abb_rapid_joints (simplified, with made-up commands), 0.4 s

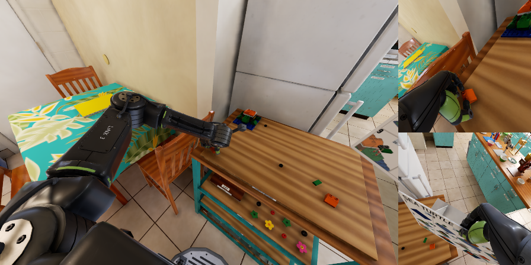R joints 133 52 -86 46 -104 113 -128, 477 -505 1290, 7 41 -91, 54 -78 -32, 0, tips 14 40 124, 19 53 126, 3 54 126, -13 52 121, -27 52 109. L joints 93 29 -110 103 53 -87 131, 530 142 869, 11 -10 -99, -68 -74 0, 14, tips 18 -26 106, 18 -68 108, 7 -43 74, -10 -40 66, -21 -40 59. Torso joints 385. Base. Head 24 41. Camera 100 31 1362, 69 30 -66, 40 -92 0
T_ROB_R: MoveAbsJ [133.3,52.1,-85.6,46.0,-104.3,112.7,-128.3], v10, fine, tool0;
T_ROB_R: g_MoveTo 0.0;
T_ROB_R: Set_thumb [14.2,40.3,124.3];
T_ROB_R: Set_index [19.4,53.2,125.9];
T_ROB_R: Set_middle [3.2,53.6,125.5];
T_ROB_R: Set_ring [-13.1,52.3,121.5];
T_ROB_R: Set_little [-27.3,51.7,109.0];
T_ROB_L: MoveAbsJ [93.2,29.1,-109.6,103.0,53.1,-87.3,130.8], v10, fine, tool0;
T_ROB_L: g_MoveTo 14.1;
T_ROB_L: Set_thumb [17.5,-26.3,105.9];
T_ROB_L: Set_index [17.5,-67.7,107.5];
T_ROB_L: Set_middle [6.5,-43.2,74.4];
T_ROB_L: Set_ring [-9.9,-40.1,66.0];
T_ROB_L: Set_little [-21.1,-39.5,59.2];
Set_torso [385.0];
Set_base [0.0,0.0,0.0];
Set_head [23.5,41.3];

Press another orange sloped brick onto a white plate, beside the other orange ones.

T_ROB_R: MoveAbsJ [133.4,51.9,-85.7,45.8,-104.3,112.8,-128.4], v10, fine, tool0;
T_ROB_R: g_MoveTo 0.4;
T_ROB_R: Set_thumb [17.6,59.5,116.5];
T_ROB_R: Set_index [19.5,38.8,119.8];
T_ROB_R: Set_middle [4.1,51.0,124.7];
T_ROB_R: Set_ring [-12.8,50.5,120.7];
T_ROB_R: Set_little [-27.3,51.6,108.9];
T_ROB_L: MoveAbsJ [93.2,29.1,-109.7,103.0,53.1,-87.3,130.8], v10, fine, tool0;
T_ROB_L: g_MoveTo 9.0;
T_ROB_L: Set_thumb [17.5,-31.3,105.9];
T_ROB_L: Set_index [17.5,-62.7,107.5];
T_ROB_L: Set_middle [6.5,-43.3,73.7];
T_ROB_L: Set_ring [-10.0,-39.9,65.2];
T_ROB_L: Set_little [-21.0,-39.7,59.1];
Set_base [-0.2,0.0,0.0];
